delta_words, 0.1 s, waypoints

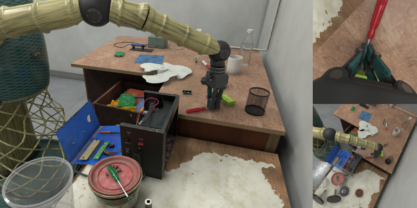R 259 507 877, 3 100 -8, -34 8 94, 4. Camera 639, 1 50 86, 100 -2 0

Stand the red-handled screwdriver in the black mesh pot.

R right 3 up 109 away 7 tipaway 0 close 4
